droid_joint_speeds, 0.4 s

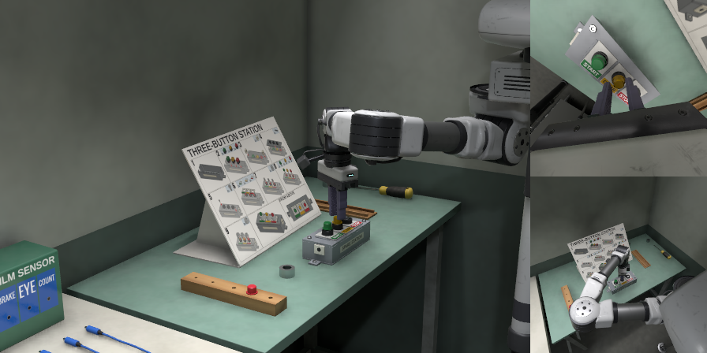R joints -74 99 93 131 84 82 -116, 595 55 94, -1 0 -100, 86 -51 -1, 25. Torso joints 629. Camera -208 1552 675, 54 -80 -28, -83 -56 -1

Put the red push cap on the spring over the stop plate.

[-0.35, 0.01, -0.13, -0.13, -0.11, 0.12, 0.47, 0.66, 0.000]
